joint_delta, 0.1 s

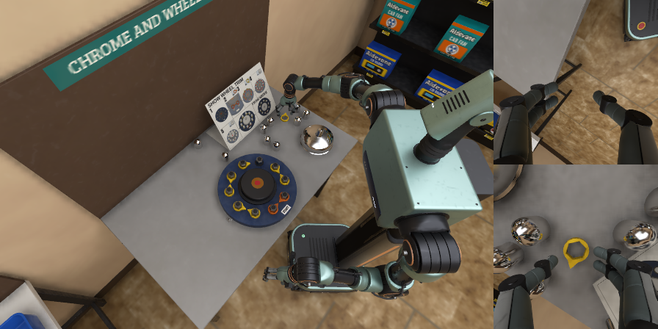R joints -9 58 58 66 -66 -37, 309 -672 50, 0 0 -100, 99 14 0, 53, tips 0 -35 145, 12 34 146, -12 34 147. L joints -12 5 127 4 -94 -12, 413 250 162, 35 0 -94, -91 25 -33, 52, tips 0 35 146, 12 -34 146, -12 -34 146. Torso joints 848. Base. Camera 525 396 1292, 1 -50 -87, -100 -2 0

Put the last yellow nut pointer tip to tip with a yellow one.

R548456438455510462501t500501500i500500500m500500500 L500500500500500500501t500499500i500500500m500500500 B500500500
